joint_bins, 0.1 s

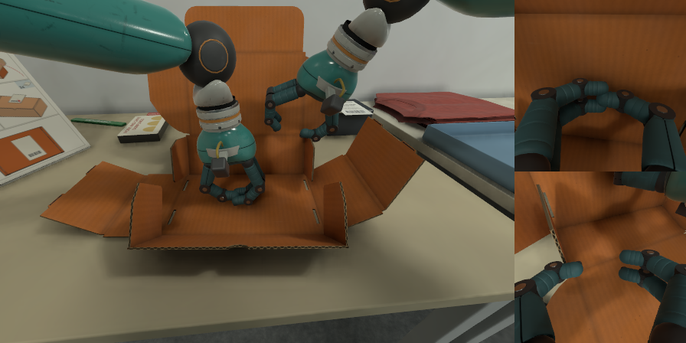R joints 74 47 -64 92 72 -58 -28, 561 -60 97, 31 39 -87, -3 91 41, 41, tips 0 -28 128, 12 30 131, -12 29 131. L joints 81 34 -80 81 83 -70 -27, 473 35 -2, -5 -12 -99, 1 99 -12, 0, tips 0 5 124, 12 1 127, -12 0 126. Torso joints 471. Base. Head 0 35. Camera 194 0 259, 82 0 -57, 0 -100 0

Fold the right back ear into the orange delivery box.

127 130 128 133 130 126 128 88 128 128 128 128 128 128 128 128 128 128 128 128 128 128 128 128 0 128 128 128 128 128 128 128 128 128 128 128 128 128 128 128
